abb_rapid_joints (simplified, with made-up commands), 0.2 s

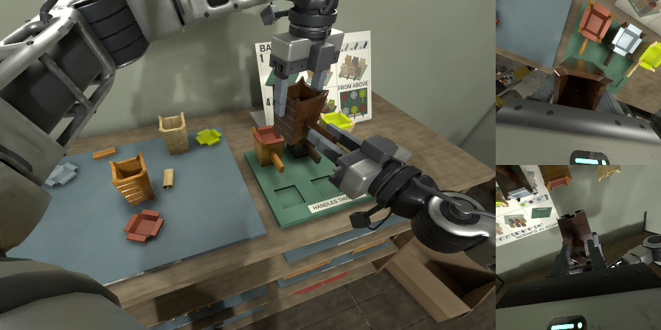R joints 70 39 -93 116 -35 -22 -70, 464 61 1092, 54 84 -1, -84 53 6, 34. L joints 99 27 -84 78 -84 102 -71, 507 127 1113, -1 0 -100, 83 -55 -1, 71. Torso joints 462. Base. Head 26 45. Camera 113 36 1338, 63 32 -71, 45 -90 0
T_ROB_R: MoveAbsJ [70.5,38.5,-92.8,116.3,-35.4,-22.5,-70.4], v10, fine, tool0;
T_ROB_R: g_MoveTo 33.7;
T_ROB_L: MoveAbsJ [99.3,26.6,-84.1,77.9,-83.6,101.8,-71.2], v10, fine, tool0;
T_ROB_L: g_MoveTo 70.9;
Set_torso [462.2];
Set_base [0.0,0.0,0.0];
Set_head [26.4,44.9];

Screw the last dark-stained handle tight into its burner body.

T_ROB_R: MoveAbsJ [79.1,37.6,-102.5,116.4,-42.8,-27.1,-87.5], v200, fine, tool0;
T_ROB_L: MoveAbsJ [99.3,26.6,-84.1,77.8,-83.5,101.9,-71.2], v10, fine, tool0;
T_ROB_L: g_MoveTo 60.9;
